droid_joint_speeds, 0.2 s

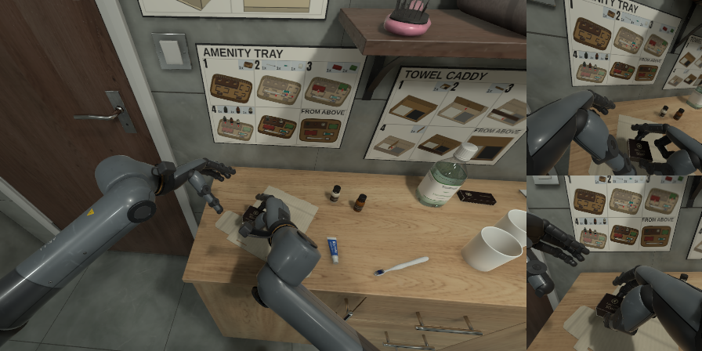R joints 5 16 -54 119 -24 -64 91, 478 65 883, 29 57 -77, 95 -28 15, 49, tips 17 27 123, 29 103 124, 6 82 129, -13 38 59. L joints -1 53 -10 136 56 -54 59, 498 143 960, 0 -70 -71, -100 0 1, 96, tips 17 13 122, 29 -106 123, 6 -107 125, -18 -107 121. Torso joints 629. Base. Camera 131 8 1386, 70 7 -71, 10 -100 0

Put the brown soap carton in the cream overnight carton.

[-0.13, -0.17, -0.25, -0.31, -0.44, 0.14, 0.32, 0.64, 0.000, 0.000, 0.000, 0.000, 0.000, 0.000, 0.000, 0.000, 0.000, 0.000, 0.000, 0.000, 0.00, 0.00, -0.01, 0.00, -0.01, 0.00, 0.00, 0.00, 0.000, 0.000, 0.000, 0.000, 0.000, 0.000, 0.000, 0.000, 0.000, 0.000, 0.000, 0.000, 0.003, 0.000, 0.000, 0.00]
